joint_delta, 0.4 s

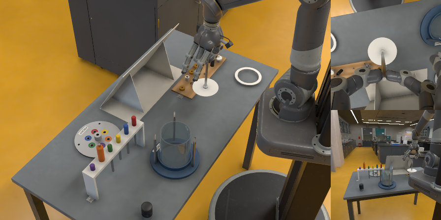R joints 29 -3 1 128 -15 64 -102, 390 -164 274, 2 3 -100, 57 82 4, 3, tips 0 -18 157, 30 96 176, 0 9 160, -30 96 176. Torso joints 750. Base. Camera 291 1197 1431, 13 -67 -73, -98 -19 0

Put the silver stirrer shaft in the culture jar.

R439500556441486570527497t500511494i500498501m500483489r500498500 B500500500
